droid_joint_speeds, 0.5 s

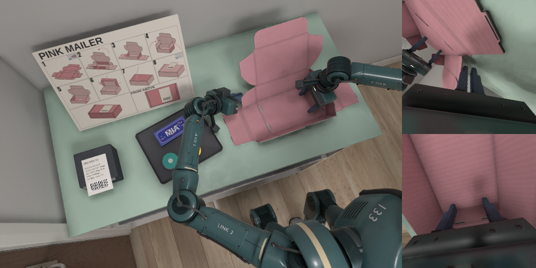R joints 83 21 -92 82 -93 81 -34, 498 -46 15, -1 9 -100, 100 9 0, 60. L joints 57 48 -65 74 -54 54 -43, 569 180 28, 24 -83 -51, 75 49 -45, 7. Torso joints 372. Base. Camera 188 422 958, 29 -7 -95, -25 -97 0

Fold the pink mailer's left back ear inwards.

[0.00, 0.00, 0.00, 0.00, 0.00, 0.00, 0.00, 0.45, -0.04, 0.04, 0.02, 0.19, -0.01, -0.07, 0.01, 0.59, 0.000, 0.000, 0.000, 0.000]
